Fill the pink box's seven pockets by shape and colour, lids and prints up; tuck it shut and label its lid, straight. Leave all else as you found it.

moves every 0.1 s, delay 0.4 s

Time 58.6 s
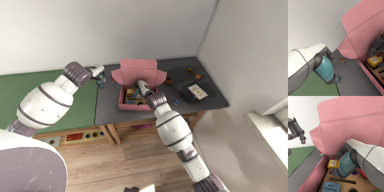C553 R482664384435572525512478597019t522530653i523584655m509556579e566655245 L439641384501599517495517402034t521480654i522405655m509446593e364623265

R498502499500499501500
R498503499500499501500
R500503500
hold
hold
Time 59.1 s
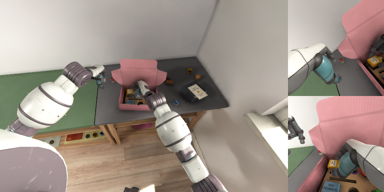C553 R482665384435571526513478597019t522530653i523584655m509556579e566656244 L440641384501599517495517402034t521480654i522405655m509446593e364623265

R500501500
R500503500
R500504500
R500504500
hold
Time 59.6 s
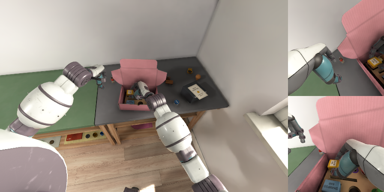C553 R481666384434571525513478597019t522530653i523584655m509556579e566655244 L440641384501599517495517402034t521480654i522405655m509446593e364623265

hold
hold
R500501500499500500500
R500503500498500500500
R500503501497500500500
